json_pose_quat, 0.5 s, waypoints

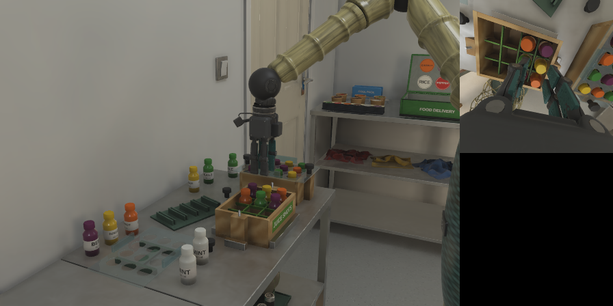R 636 -310 983, 1 2 -100, -14 -99 -2, 37. Base. Camera 316 844 1399, 33 -90 -30, -94 -34 -1
{"arm": {"position": [0.636, -0.310, 0.983], "rotation": [0.008, -0.997, 0.070, -0.003], "gripper": 0.037}, "base": [0.000, 0.000, 0.000]}

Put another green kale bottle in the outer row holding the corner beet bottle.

{"arm": {"position": [0.794, -0.443, 0.983], "rotation": [0.004, -0.998, 0.070, -0.004], "gripper": 0.041}}
